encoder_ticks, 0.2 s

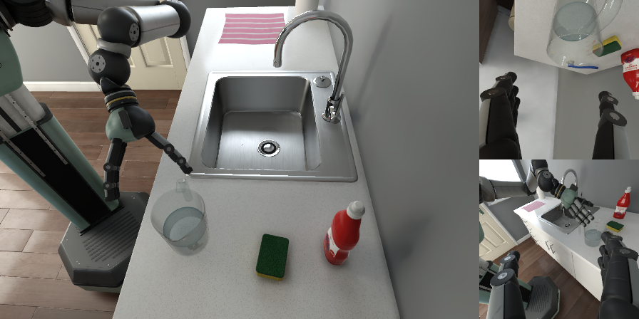R joints 61 52 -40 105 -68 39 154, 500 -89 1248, -11 92 -36, 99 7 -12, 126, tips 0 -75 145, 23 74 147, 0 74 147, -23 74 147. L joints 53 59 -41 126 -66 -36 23, 612 207 1149, 76 -26 -60, 32 95 0, 126, tips 0 76 145, 23 -74 147, 0 -74 147, -23 -74 147. Torso joints 821. Camera 987 149 1608, -49 38 -78, 66 75 -5
2747,2642,1596,3242,1270,2493,3796,126,0,-75,145,23,74,147,0,74,147,-23,74,147,2652,2715,1578,3477,1300,1637,2308,126,0,76,145,23,-74,147,0,-74,147,-23,-74,147,821

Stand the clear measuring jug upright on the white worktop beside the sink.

done
